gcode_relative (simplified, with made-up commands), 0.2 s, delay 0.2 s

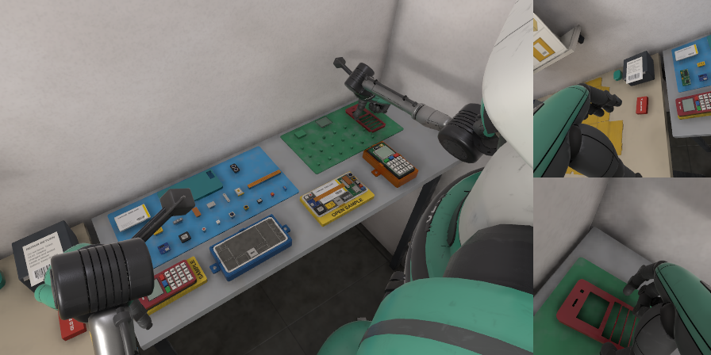R 402 -620 26, 13 -5 -99, -41 -91 0, 44, tips 15 7 120, 15 87 121, 6 44 74, -9 40 66, -22 39 60. L 415 274 340, 0 0 -100, -100 0 0, 96, tips 15 12 123, 21 -106 124, 4 -106 125, -12 -107 122, -28 -104 102. Base. Camera 116 328 812, 39 -53 -75, -83 -56 -3

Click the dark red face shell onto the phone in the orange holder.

T1 G91 G1 X2.8 Y-1.2 Z-4.3
